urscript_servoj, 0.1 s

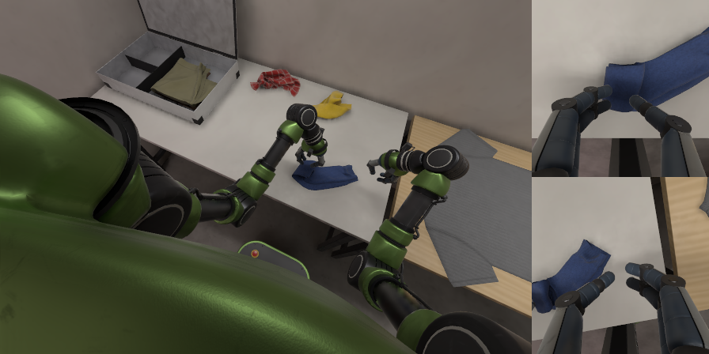R joints 6 13 112 43 -106 109, 557 -198 128, 18 0 -98, -17 -98 -3, 14, tips 0 -16 146, 12 15 146, -12 15 146. L joints -13 15 100 41 -105 112, 524 50 78, 0 0 -100, -10 -100 0, 24, tips 0 21 145, 12 -20 147, -12 -20 147. Torso joints 598. Base. Head 26 64. Camera 89 27 782, 39 19 -90, 44 -90 0
servoj([0.1088, 0.2296, 1.9467, 0.7485, -1.8462, 1.9092]) # right
rq_move(226) # right
set_thumb([0.000, -0.016, 0.146]) # right
set_index([0.012, 0.015, 0.146]) # right
set_middle([-0.012, 0.015, 0.146]) # right
servoj([-0.2196, 0.2667, 1.7536, 0.7217, -1.8385, 1.9560]) # left
rq_move(206) # left
set_thumb([0.000, 0.021, 0.145]) # left
set_index([0.012, -0.020, 0.147]) # left
set_middle([-0.012, -0.020, 0.147]) # left
set_torso([0.598])
set_base([0.000, 0.000, 0.0000])
set_head([0.4539, 1.1241])

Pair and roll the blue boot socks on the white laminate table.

servoj([-0.1719, 0.2544, 1.7560, 0.7957, -1.8330, 1.9322]) # left
rq_move(207) # left
set_index([0.012, -0.019, 0.147]) # left
set_middle([-0.012, -0.019, 0.147]) # left
set_base([0.000, 0.000, -0.0002])
